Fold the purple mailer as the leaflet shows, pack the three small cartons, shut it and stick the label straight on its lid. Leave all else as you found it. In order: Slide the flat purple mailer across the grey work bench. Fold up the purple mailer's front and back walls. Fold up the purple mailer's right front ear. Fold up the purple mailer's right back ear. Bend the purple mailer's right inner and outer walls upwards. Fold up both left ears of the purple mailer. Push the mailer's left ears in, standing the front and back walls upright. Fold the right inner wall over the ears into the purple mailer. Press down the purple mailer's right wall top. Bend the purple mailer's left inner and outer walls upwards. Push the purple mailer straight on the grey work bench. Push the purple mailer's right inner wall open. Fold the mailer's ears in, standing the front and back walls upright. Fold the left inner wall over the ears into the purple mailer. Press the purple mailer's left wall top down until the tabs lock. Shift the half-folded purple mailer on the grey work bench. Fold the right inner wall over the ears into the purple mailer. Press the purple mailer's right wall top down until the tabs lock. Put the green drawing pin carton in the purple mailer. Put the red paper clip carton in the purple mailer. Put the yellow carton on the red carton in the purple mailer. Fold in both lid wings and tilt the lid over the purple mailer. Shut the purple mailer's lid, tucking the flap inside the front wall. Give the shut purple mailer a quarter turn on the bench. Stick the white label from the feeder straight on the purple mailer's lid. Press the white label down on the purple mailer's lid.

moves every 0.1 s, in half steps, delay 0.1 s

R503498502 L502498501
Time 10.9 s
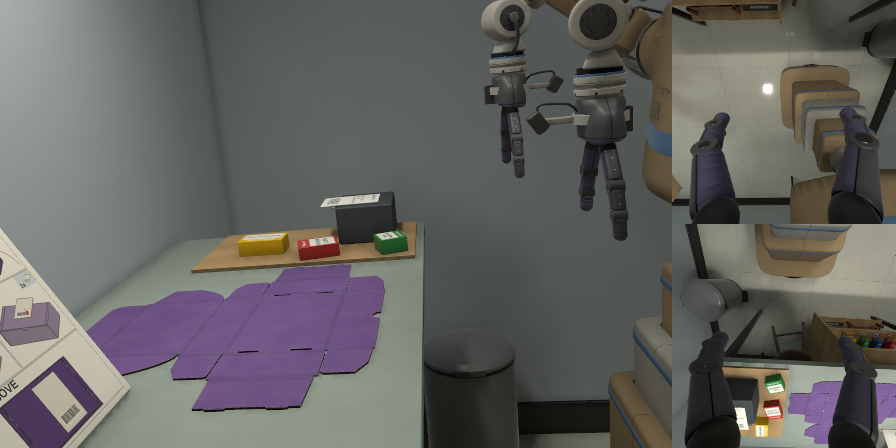C514 R572550520500600500488500401126t500426646i500574647e596467568 L581557447500600500511500599126t500575646i500426647e581476395

B501503499
B504510496
B509521491
B514532487
B517541484
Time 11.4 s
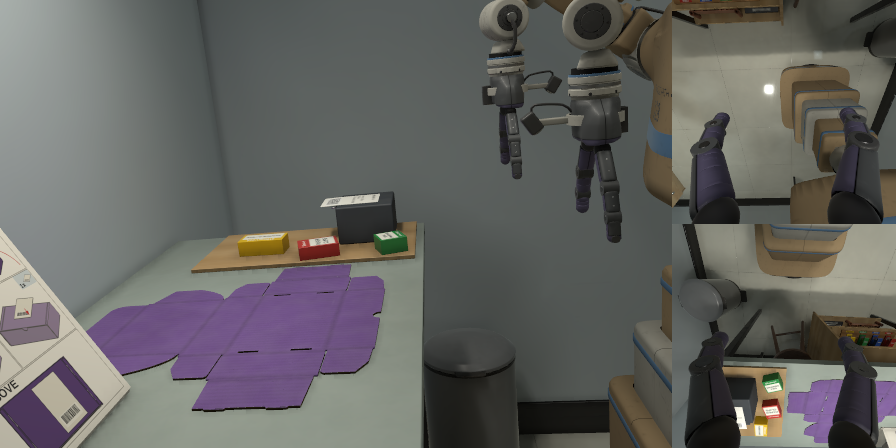C514 R570550517500600500487500401126t500426646i500574647e595467565 L577557443500600500513500599126t500575646i500426647e577476392

L502498497 B520548481
B524556477
B526560475
B528564474
B528563475
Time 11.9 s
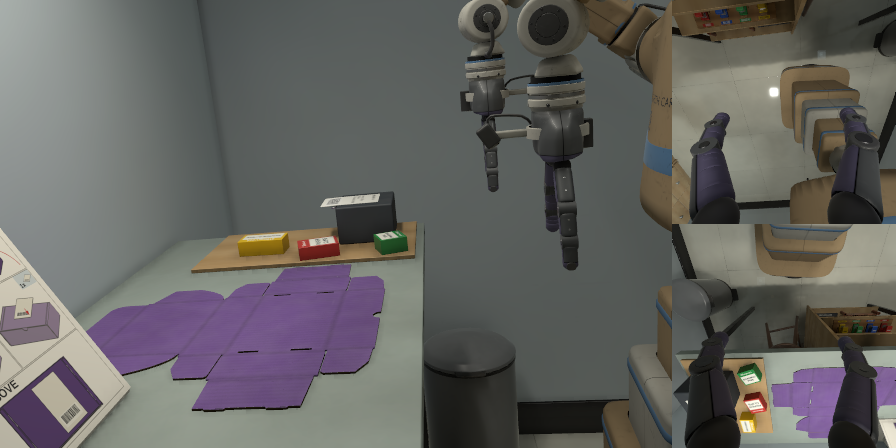C514 R556550497500600500479500402126t500426646i500574647e586467545 L558557423500600500520500598126t500575646i500426647e556476373

B527563475
B526559476
B524555477
R502498501 B520547481
B517540484
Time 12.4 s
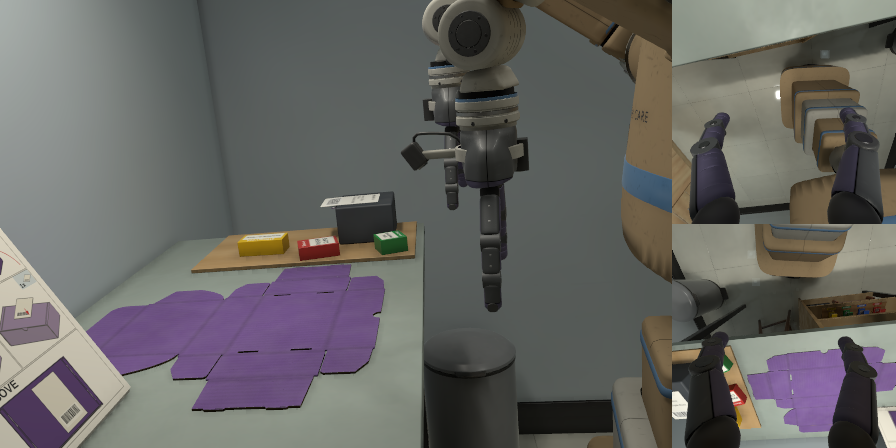C514 R540550477500600500471500404126t500426646i500574647e573467522 L535557403500600500529500596126t500575646i500426647e528476354

B512529488
B508519492
hold
hold
hold
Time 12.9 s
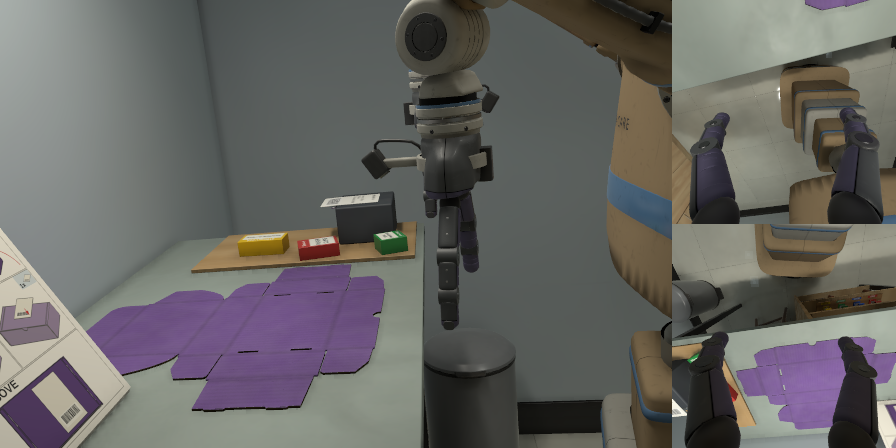C514 R533550470500600500468500405126t500426646i500574647e567466513 L526557397500600500532500595126t500575646i500426647e515476346

hold
hold
hold
hold
hold
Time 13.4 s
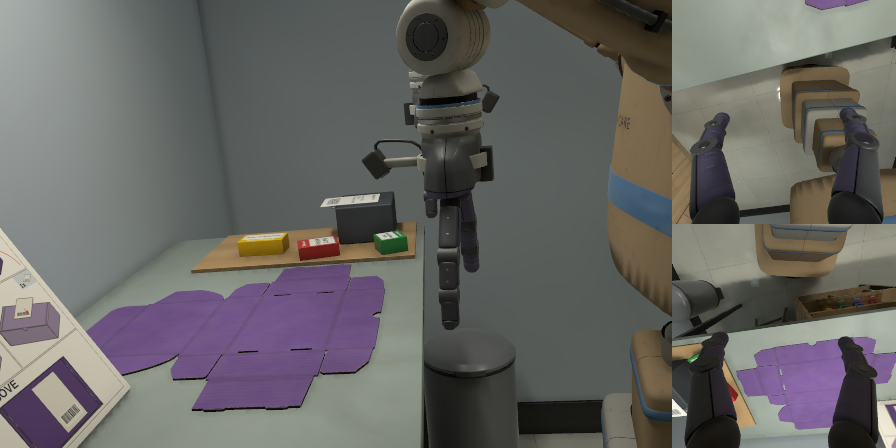C514 R533550470500600500468500405126t500426646i500574647e567467512 L526557397500600500532500595126t500575646i500426647e516476346

R503492502e493506503 L503492502e493506503
R502480501e484508506 L502480501e485510505
R502462501e480502509 L503462499e488496504
R503450499e482492505 L503450499e496472502
R504444501e488478500 L504444501e504456501
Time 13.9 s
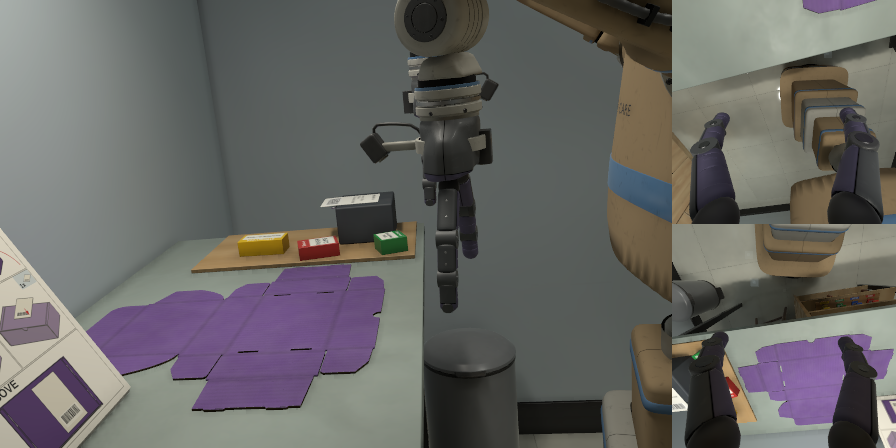C514 R533544470500600500468500405126t500426646i500574647e565467513 L526551397500600500532500595126t500575646i500426647e514476346

R504450501e495468497 L503448502e504454501
R503454502e501460496 L503452502e503456502
R502466501e499464497 L502464501e498466503
R502480501e496476499 L502478501e496478502
hold
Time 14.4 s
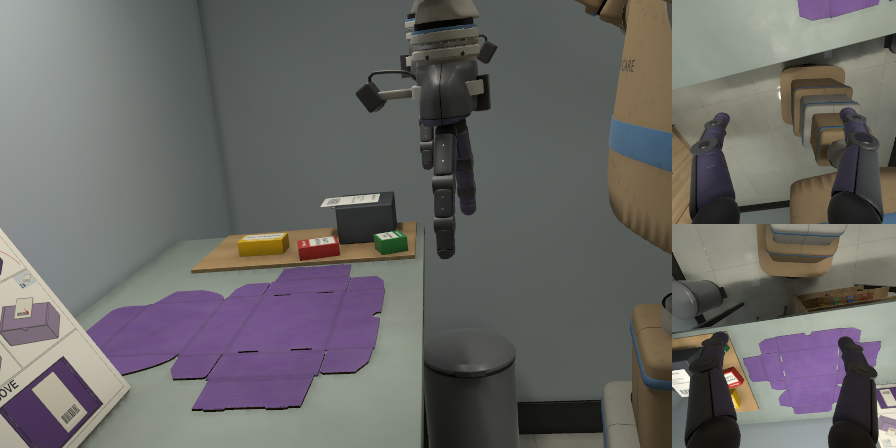C514 R533533470500600500468500405126t500426646i500574647e564459513 L526540397500600500532500595126t500575646i500426647e515465346

hold
hold
hold
R467510517499498509500t500502500i500498500e505494503 L466506523505496508500t500498500i500502500e502492508
R429524532497496519500t500510500i500491500e505496510 L427518543511492517500t500490500i500509500e503482517
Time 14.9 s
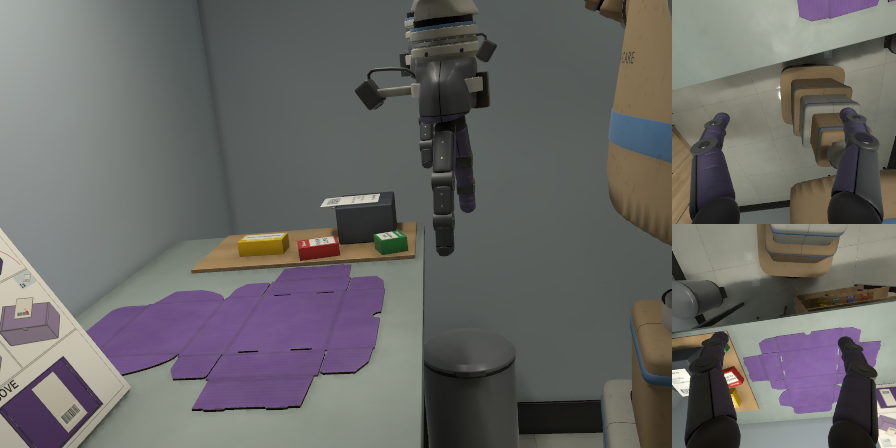C514 R533534470500600500468500405126t500426646i500574647e563458514 L526540397500600500532500595126t500575646i500426647e515464346

R409532541496494524500t500509503i500486504e499510516 L406522556513490520500t500490503i500515504e506478523
R407532540495494526500t500502500i500497500 L403520556515490521500t500498500i500503500e504480527
R409532541497496527500t500501499i500498499 L405520555515490521500t500499499i500503499e496498528
R409530541497496527500t500500498i500501498 L405520555516490523500t500500498i500499498e486518529
R410532539497494527500t500502499i500499499 L407522554516490523500t500498499i500501499e483530530
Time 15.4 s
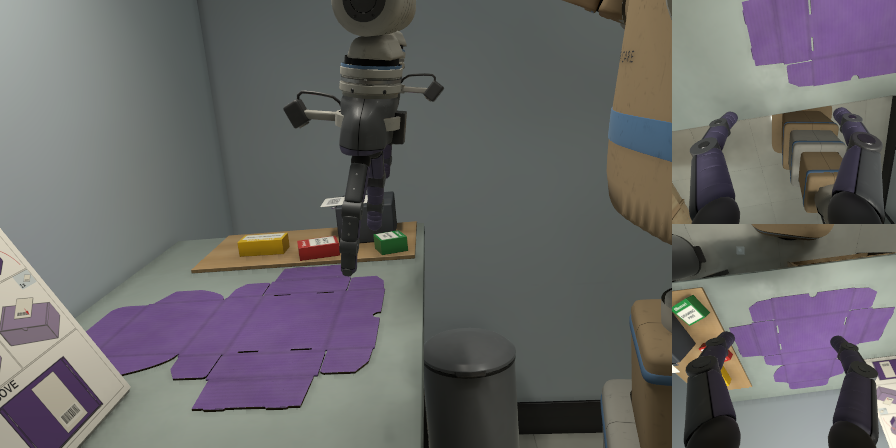C514 R509542480481598497473491404114t500433647i500564648e563461517 L501546411484598510524494597114t500567647i500436648e515460353

R407532540497494527500t500505501i500493501 L405522555516490523500t500495501i500507501e480536530
R407534540497496527500t500520503i500470502 L405524555515490521500t500481503i500529502e478546534
R408534538497496527500t500507501i500490501 L407524554514490523500t500493501i500509501e480546535
R410538539497494527500t500516500i500478500 L408528553514492523500t500503499i500493499e484546540
R411540538498494525500t500489498i500517498 L408532553515492521500i500483498e487546539
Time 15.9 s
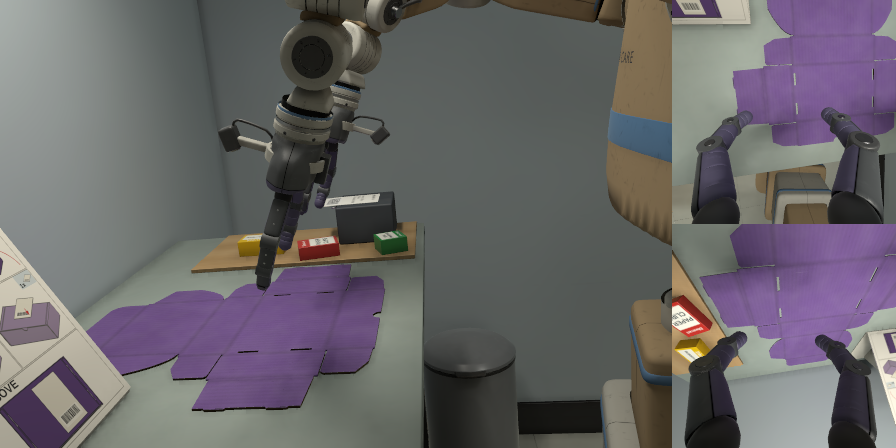C514 R484552490461592493480484403083t500446648i500546649e559471520 L476553425466592519517486598085t500554648i500453649e510469361

R413550534497496522500 L410542546514492519500i500488498
R419558529497496519500t500487498i500519498 L416550541512492518500
R439562520498498513500 L438558526
R459558512 L460558514
R473548504501500506500 L475548505502500504500
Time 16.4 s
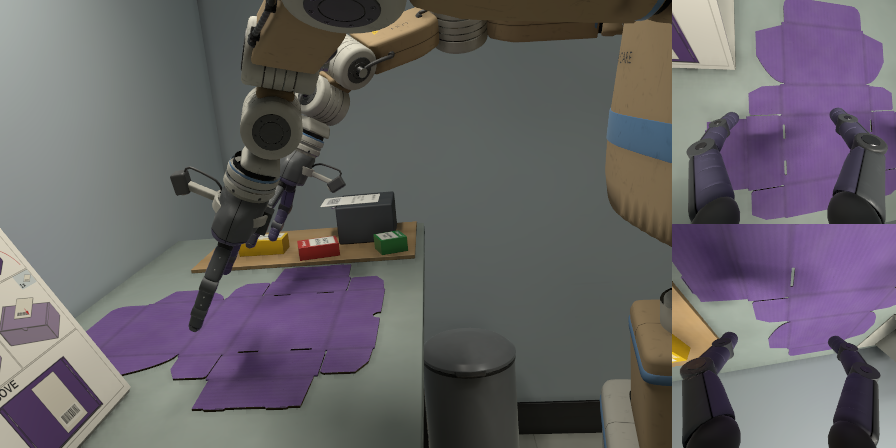C514 R464566497450586489486479403109t500437646i500562647e554488515 L455566435454586524514480597109t500563646i500437647e508482372

R483534501 L484534502
R493518500 L492520502
R500508500 L497508501
hold
L503498499
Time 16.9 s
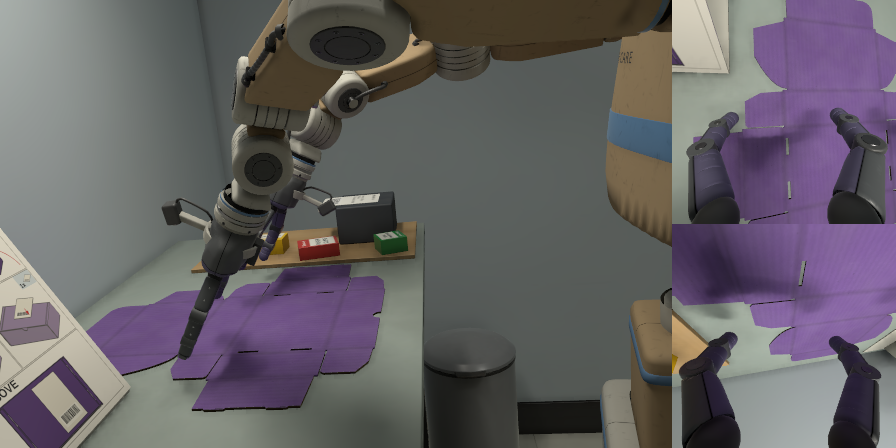C514 R460573498448585489486479403109t500436646i500563647e552498506 L451573436453585525514479597110t500563646i500437647e507489374

hold
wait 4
L506494499
hold
hold
hold
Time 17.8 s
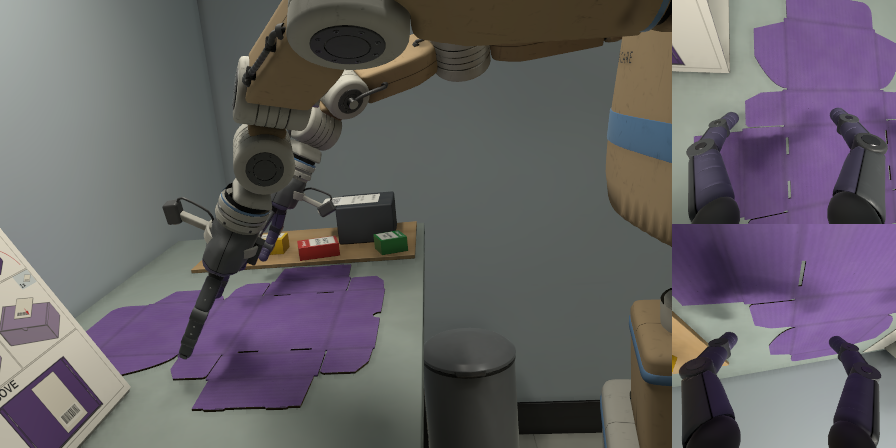C514 R460573497448585489486479403109t500436646i500563647e552498506 L451573436453585525514479597110t500563646i500437647e507488374

R508502498 L504502498
R509506497 L503508495
R509510494 L503510495
R508510495 L503510495
R508508495 L505510496
R509508497 L505510496
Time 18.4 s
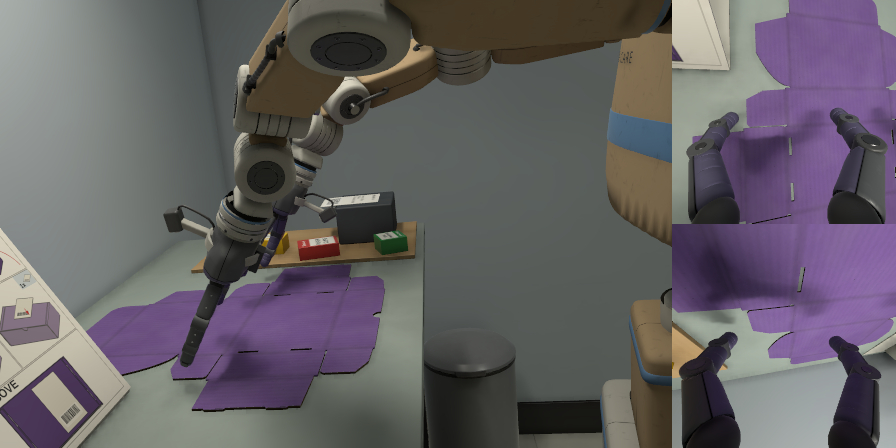C514 R460576496448585489486479403109t500436646i500563647e552500505 L452575435453585525514479597110t500563646i500437647e507490374

R510510495 L503510495
R509510497 L503510495
R508510498 L505512496
R507512500 L504514498
R509512501 L503514499
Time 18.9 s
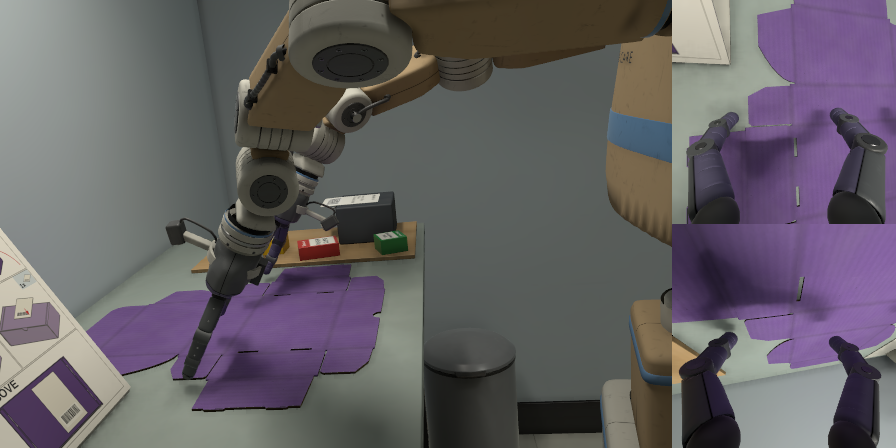C514 R460579495448585489486479403109t500436646i500563647e552502505 L452579434453585525514479597110t500563646i500437647e507492373

R510512499 L504512501
L504506501
R507504500 L506506499
R507504500
hold
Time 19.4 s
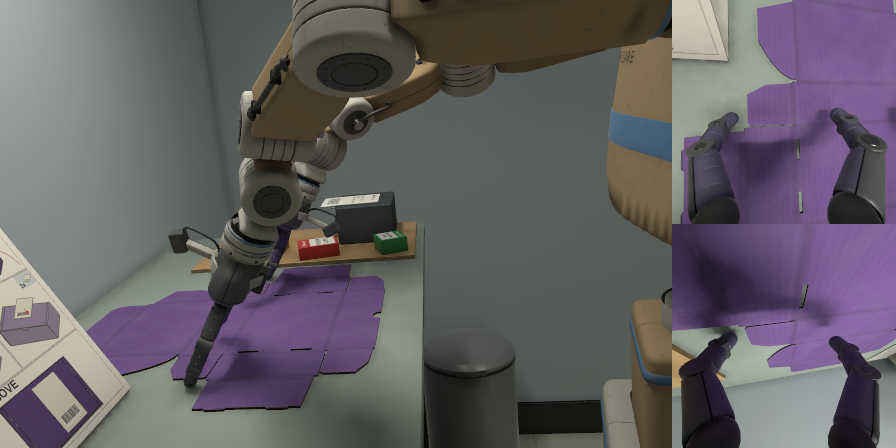C514 R461581496448585490486480403109t500437646i500563647e552504503 L452581434452585524514480597110t500563646i500437647e507494374

hold
R519502500 L513500499i500499500
R531498496496500499500 L527496496
R555498488 L551496488
R575496480t500500501 L572496480503498499500
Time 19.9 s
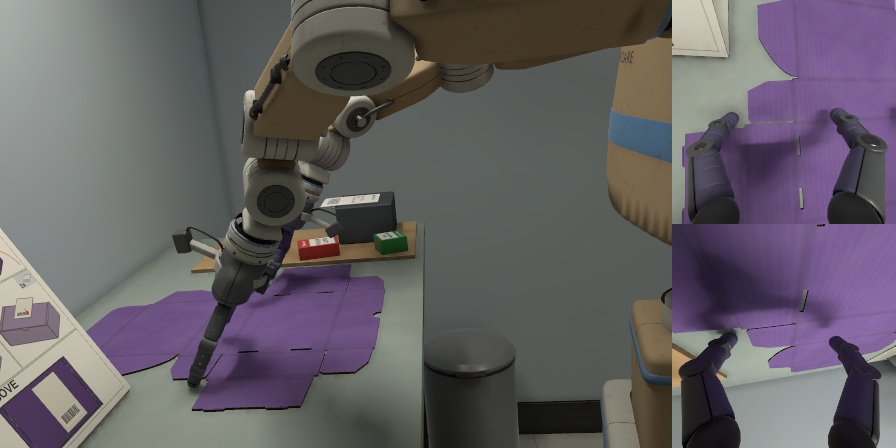C514 R462581495448585491486481403109t500436646i500563647e552502508 L454581433453585524514480597110t500563646i500437647e507493373

R587496476e523470575 L584498478
R586496477 L584498478
R586498482 L584498481
R586498485 L585498484
R586498482 L585498484e502494504
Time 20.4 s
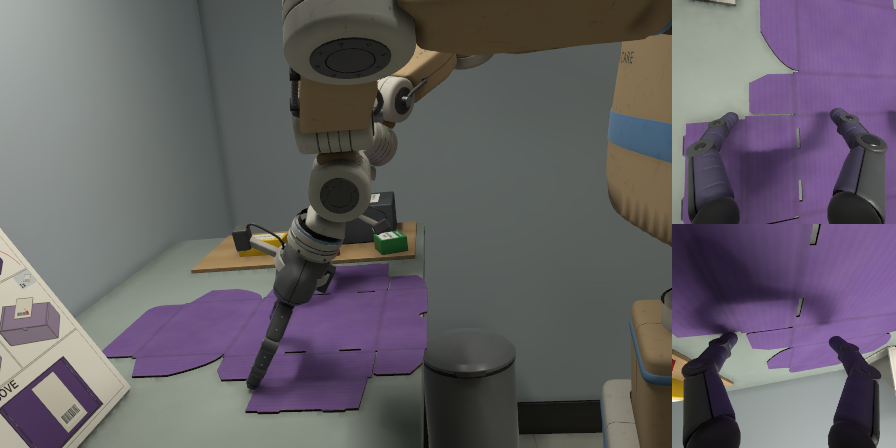C514 R482581490447584490486480403109t500436647i500563647e558494527 L473581428452584525514479597110t500563646i500437647e506491365

R582500480 L582498480
R569500478t500500499 L569500478
R556500479e504494505 L556500479
R539498480 L540500483
R529498485 L530498486
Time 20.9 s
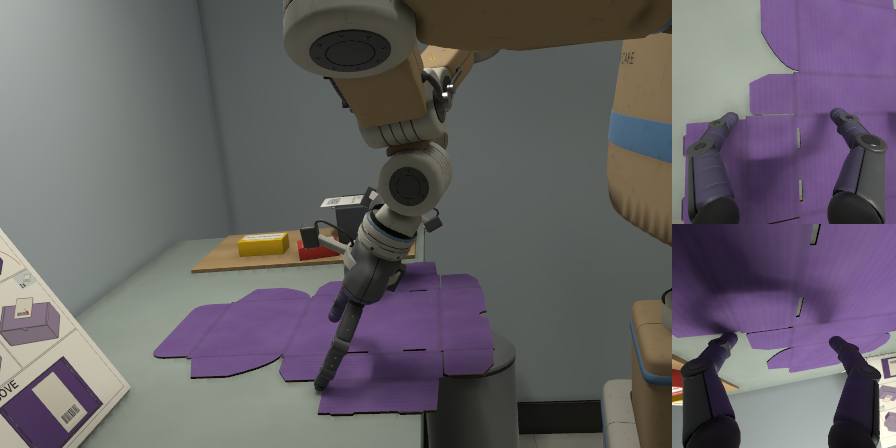C514 R502581485448584489486479403110t500436646i500563647e562492534 L493581423452584525514479597110t500563646i500437647e506490366

R518498490 L517498492
R509498497 L509498497
R504498498 L506500499
hold
hold
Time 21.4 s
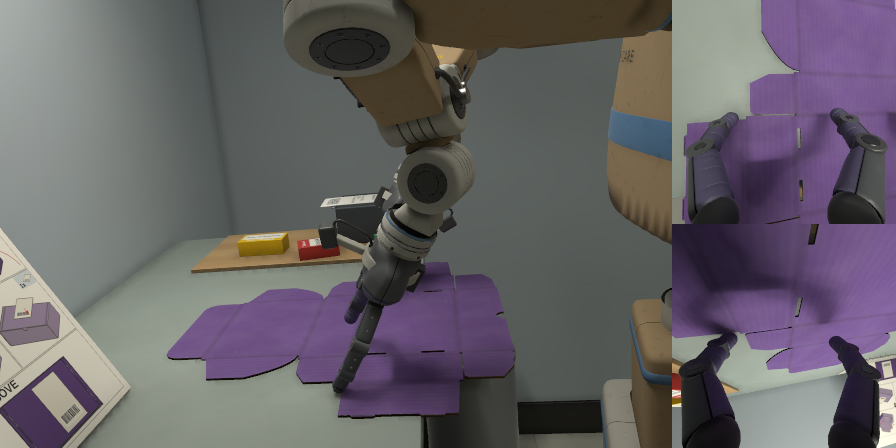C514 R505581483448585489486479403110t500436646i500563647e562492534 L496581422452584525514479597110t500563646i500437647e506490367

R504472498498502499500t500513501i500489500 L496472502502502497500t500488500i500512500
R508448495496504499500 L491448506504504493500
R525448483488508497500t500511500i500489500 L488448511509504487500i500512500
R546464470481512492500t500505500i500489500 L488466518514506475500t500495500i500512500
R555478464479514491500i500489500 L487480520519508472500t500497500i500512500
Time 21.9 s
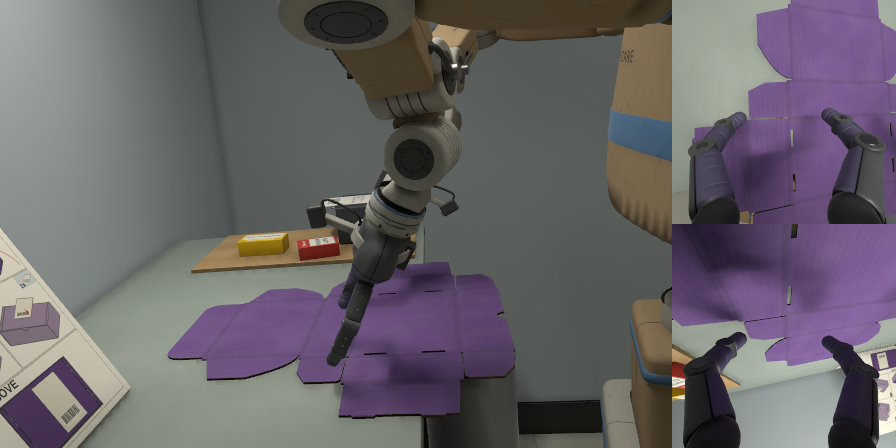C514 R507574482448585487483475405088t500448647i500553647e563488535 L494574423457586528514476596088t500552646i500448647e507485361

R557482461478514490500t500503500i500489500e504492505 L486484522520508470500t500496500i500512500
R557488461478514490500t500506500i500489500 L487488520520508470500t500494500i500512500
R560490460475514491500t500508500i500490500 L489490521521508468500t500492500i500505500
R561490461475514491500t500509500i500495500 L489492521521508468500t500491500i500505500
R560490460475514491500t500508500i500496500 L489494521520508470500t500492500i500503500
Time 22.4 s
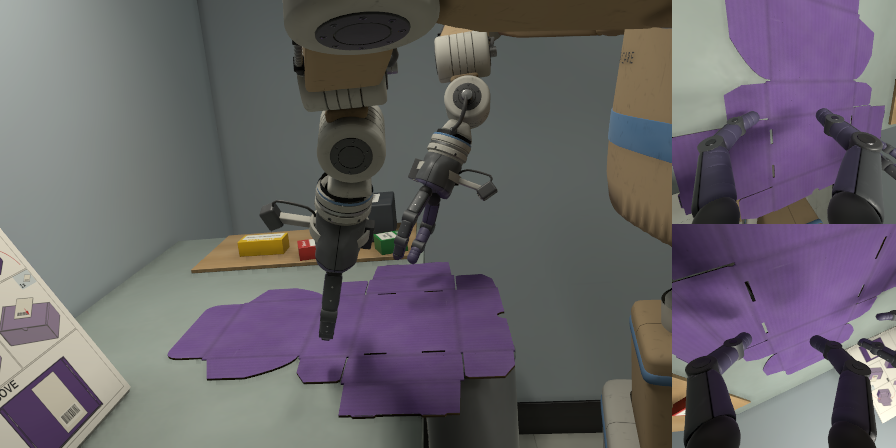C514 R521570472453585477469459414066t500455646i500537647e564487537 L491571429483588544512458590065t500545646i500464647e508487348

R560492460478514490500t500500499i500498499 L490494522519506472500t500498499i500505499
R560494460478514490500t500508499i500484497 L490494522520506470500t500487498i500522495
R559496457477512492500t500505500i500499500e495512497 L490494522520506470500t500496499i500506499
R557498456477512492500t500505500 L490496522519508472500t500483497i500520495
R554504454479512491500t500501500 L493500522516506475500t500502501i500489502
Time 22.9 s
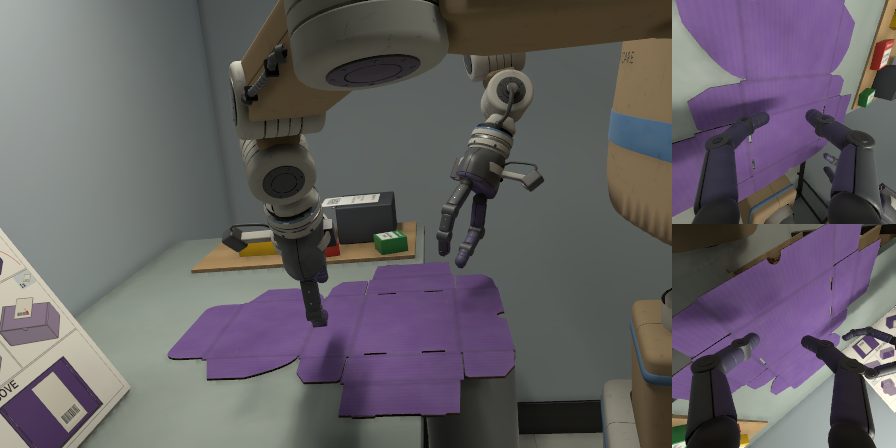C514 R536569461456582465455445429045t500465646i500527646e564489536 L489570435509581559503441581038t500532645i500478644e508493347

R549510453481510492500 L493502522515506477500i500489502
R541520448484508495500i500501500 L496504521512504482500
R531530449489506495500 L499510521509504487500
R521540449 L502514518504502493500
R512546453 L503516517502500497500
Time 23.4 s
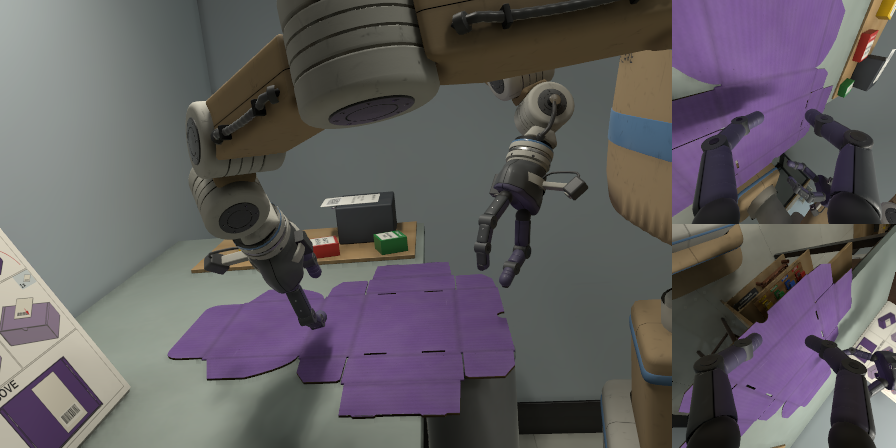C514 R547573448457579456446439442050t500466646i500533647e559498528 L487571441527570567495432573049t500533646i500468646e507499355

R506542458499500502500 L504514512
R505532467 L503510509
R504522476 L505506508
R504514483 L506504506
R504508491
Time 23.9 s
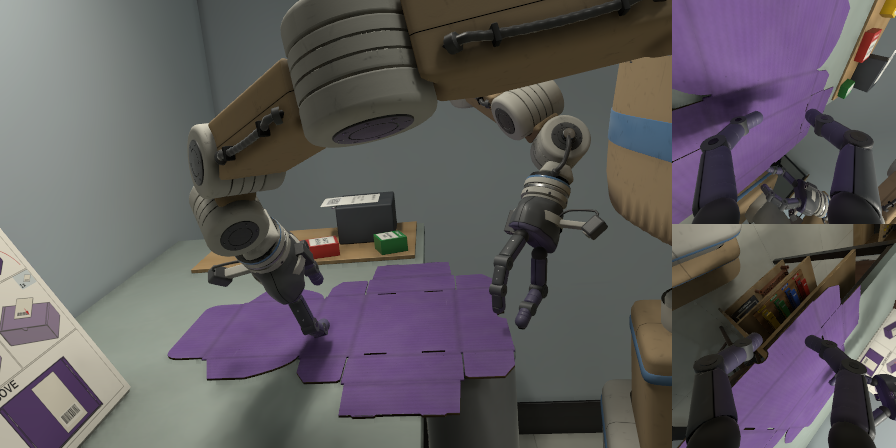C514 R549583438457579456446438443050t500466646i500533647e557511519 L487575444528569567494431572050t500533646i500467646e507502359

hold
L502498501
R503498499
hold
hold
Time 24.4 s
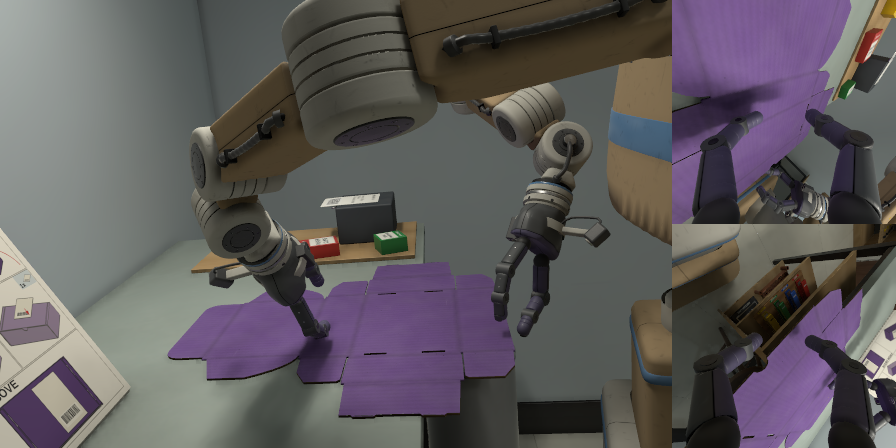C514 R549585437457579456446438443050t500466646i500533647e557513519 L488575444528569567494431573050t500533646i500467646e507503359

hold
hold
R504494501
hold
hold
R503496499
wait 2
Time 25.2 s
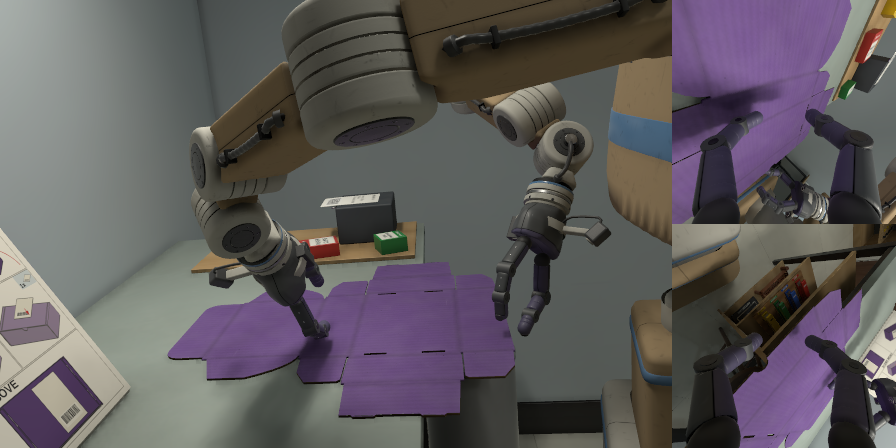C514 R549584437457579456446438443050t500466646i500533647e557513518 L487575444528569567494431573050t500533646i500467646e507503359

R494500498 L504504501
R482504498 L504512501
R476504496498498499500 L504518501500498500500
R475504498e506498513 L503516499
R477504499 L503516499
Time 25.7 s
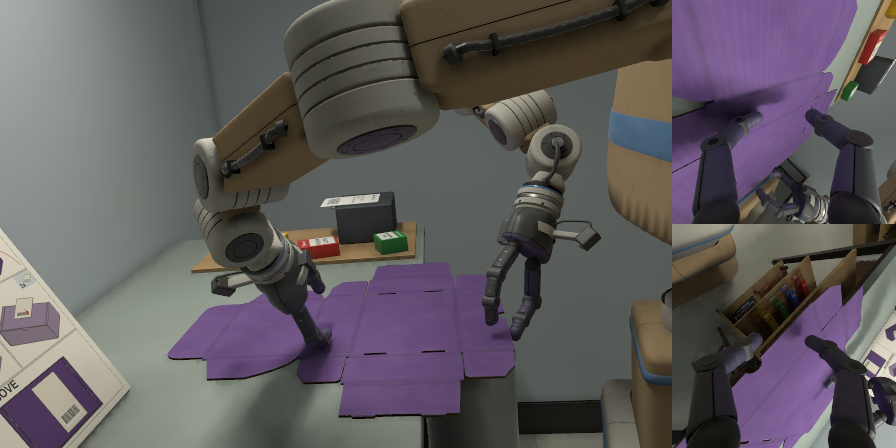C514 R544586436458579455446438443050t500466646i500533647e558513520 L488579444527568568493431572049t500533646i500468646e507505359

R479498499 L504516501
R485466497 L504512501
R490430501 Li500493502
R489412502t500501500e480412490 Li500490503
R483410503 L505506503502498501500i500488503
